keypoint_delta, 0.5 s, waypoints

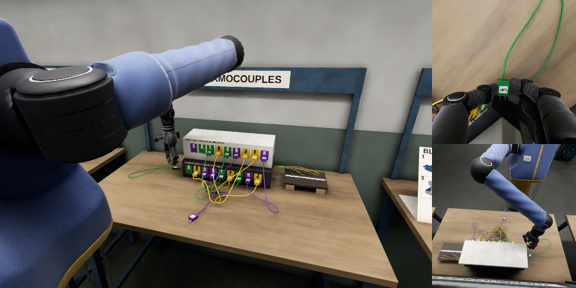R -240 565 1153, 2 100 5, -44 -3 90, 19, tips 0 -22 176, 15 19 178, -15 19 177. Base. Camera 667, -1 38 92, 100 2 0

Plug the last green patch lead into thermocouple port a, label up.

R568528435497498524487500472t500525489i500481492m500481493 B500500501
